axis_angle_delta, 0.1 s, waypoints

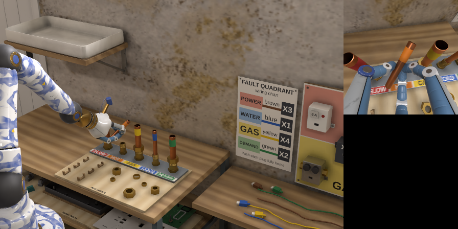R 613 72 111, 77 -10 -63, -44 -80 -41, 7, tips 0 -19 146, 8 5 143, -2 5 144. Base. Camera -629 -1033 994, 74 51 -44, 56 -83 -2

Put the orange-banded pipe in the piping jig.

position: 2.1 -0.3 1.8; rotation: -0.58 -0.68 0.44 30.0; gripper: 0.6; thumb: 0.0 2.0 -1.0; index: -1.8 -1.1 -1.3; middle: 1.9 -1.6 -1.8
base: 0.0 0.0 0.0
